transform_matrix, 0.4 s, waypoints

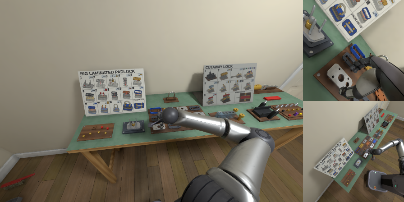R 420 -295 46, 0 0 -100, 91 -42 0, 49, tips 13 8 104, 20 70 106, 6 70 105, -8 34 55. Base. Head -32 40. Camera 122 -47 542, 65 -41 -64, -53 -85 0
matrix: 0.421 0.907 0.002 0.420 0.907 -0.421 0.000 -0.295 0.001 0.002 -1.000 0.046; gripper: 0.049; thumb: 0.013 0.008 0.104; index: 0.020 0.070 0.106; middle: 0.006 0.070 0.105; ring: -0.008 0.034 0.055
base: 0.000 0.000 0.000
head: -0.559 0.697

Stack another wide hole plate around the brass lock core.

matrix: 0.431 0.902 0.003 0.419 0.902 -0.431 0.002 -0.295 0.003 0.001 -1.000 0.021; gripper: 0.050; middle: 0.005 0.071 0.105
head: -0.556 0.697
